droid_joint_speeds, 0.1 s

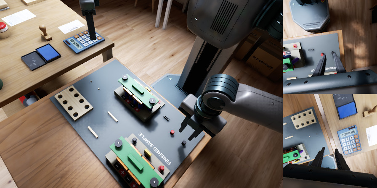R joints 113 57 -106 117 -78 87 -98, 523 -317 197, 0 0 -100, -42 -91 0, 42. L joints 92 50 -97 122 -92 85 -106, 508 236 89, 0 -1 -100, -4 100 -1, 32. Torso joints 579. Camera 825 264 662, -44 -37 -82, -73 68 8

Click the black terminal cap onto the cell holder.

[0.00, 0.00, 0.00, 0.00, 0.00, 0.00, 0.00, 0.67, -0.11, 0.03, -0.03, -0.02, -0.12, -0.07, -0.03, 0.75, 0.000]
